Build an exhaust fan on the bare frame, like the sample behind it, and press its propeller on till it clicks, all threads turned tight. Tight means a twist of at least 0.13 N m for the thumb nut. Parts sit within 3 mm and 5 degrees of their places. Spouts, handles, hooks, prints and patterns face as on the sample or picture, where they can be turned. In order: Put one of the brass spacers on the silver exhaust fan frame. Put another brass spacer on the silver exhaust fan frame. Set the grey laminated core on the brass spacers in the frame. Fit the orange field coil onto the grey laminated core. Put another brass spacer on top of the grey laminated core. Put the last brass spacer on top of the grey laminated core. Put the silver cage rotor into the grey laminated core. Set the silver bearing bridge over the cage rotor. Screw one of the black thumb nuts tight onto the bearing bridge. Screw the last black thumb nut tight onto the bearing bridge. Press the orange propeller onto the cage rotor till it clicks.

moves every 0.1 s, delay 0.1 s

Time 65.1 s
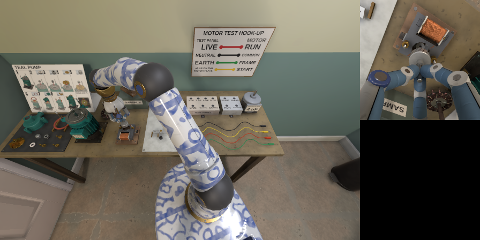C554 R421654365501600500400501501002t500490646i508504646m493504646e481559322

R501506501t500504498i495497497m505497497
hold
R500499500
hold
Rm505498497
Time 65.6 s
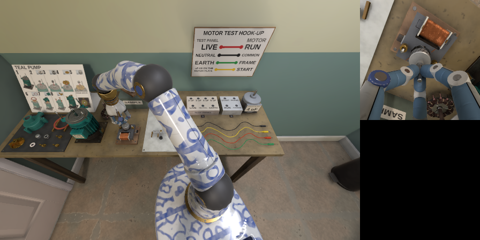C554 R421656366501600500400501501002t500490646i508504646m493504646e481560323

R501500500
R500504500
R499508500499500499500
R499509500
R500509500i494496497m506497497
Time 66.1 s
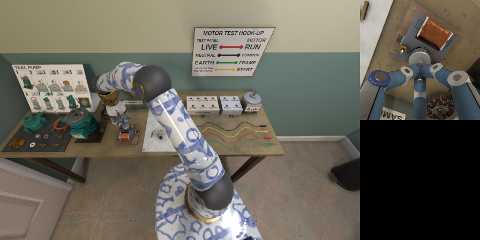C554 R421659366501600499400501501002t500490646i508505646m492504646e480562324

R500510500
R500511500
R500508500
R501504499
Ri495497497m505497497
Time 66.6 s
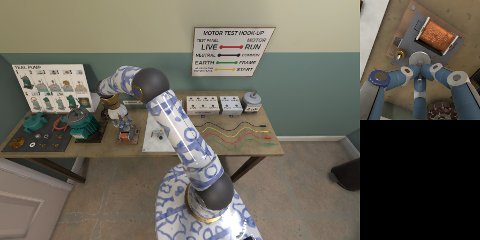C554 R421664366501600499400501501002t500490646i508504646m493504646e478564325

R500500500t500503498m504497497
hold
Ri496498497
R500501500i496498498m504498498
Rt500501500i499499500m502499500
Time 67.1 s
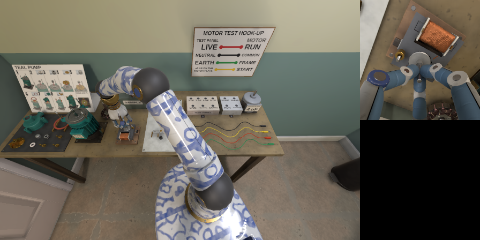C554 R421665366501600499400501501002t500490646i508504646m492504646e478564325

R500500500t500499500i501500500m500501500
Rt500498500i501501500m499501500
Rt500498500i502501500m498501500
Rt500498500i502501500m497501500
Rt500498500i502501500m498501500
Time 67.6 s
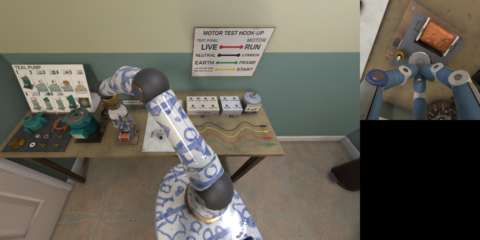C554 R421665366501600499400501501008t500487646i510505646m490505646e478564325

Rt500499500i502501500m498501500
Ri502501500m498502500
hold
Rt500499500
hold
Rm500500501
R500498500
R500490500i500501500
R502480500500499500500
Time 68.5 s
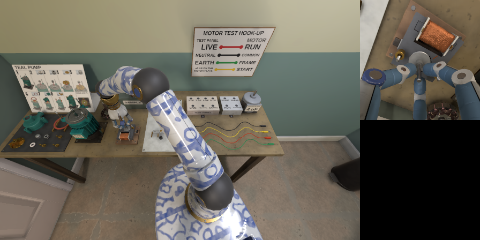C554 R421663366501600499400501501013t500485646i512507646m488507647e479563324

R509472500501495501500
R518470500501489502500t500497501i503502501m497502500
R533487500502481504500t500494501i506503501m494503500
R544507500503474505500i506503500
R549516500503471506500t500496500m496502500
